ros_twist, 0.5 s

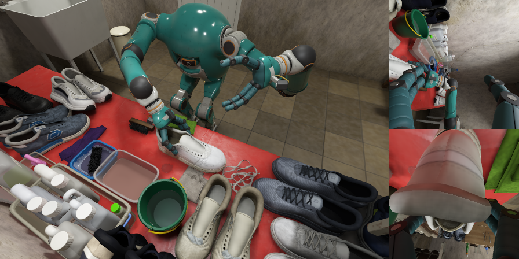R 645 239 65, 8 59 -80, -98 -9 -16, 83, tips 0 -53 145, 12 48 146, -12 47 146. L 571 364 307, 75 -66 -12, -1 -18 98, 114, tips 0 66 146, 12 -65 147, -12 -65 147. Camera 955 469 611, -55 -30 -78, -46 89 -2

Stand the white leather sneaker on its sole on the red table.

right_twist: {linear: {x: -0.003, y: -0.016, z: 0.050}, angular: {x: 0.00, y: 0.00, z: 0.00}}
right_gripper: {position: 0.107}
right_thumb: {thumb_x: 0.000, thumb_y: -0.018, thumb_z: 0.000}
right_index: {index_x: 0.000, index_y: 0.021, index_z: 0.002}
right_middle: {middle_x: 0.000, middle_y: 0.023, middle_z: 0.002}
left_twist: {linear: {x: 0.000, y: 0.000, z: 0.000}, angular: {x: 0.00, y: 0.00, z: 0.00}}
left_gripper: {position: 0.115}
left_thumb: {thumb_x: 0.000, thumb_y: 0.000, thumb_z: 0.000}
left_index: {index_x: 0.000, index_y: 0.000, index_z: 0.000}
left_middle: {middle_x: 0.000, middle_y: 0.000, middle_z: 0.000}
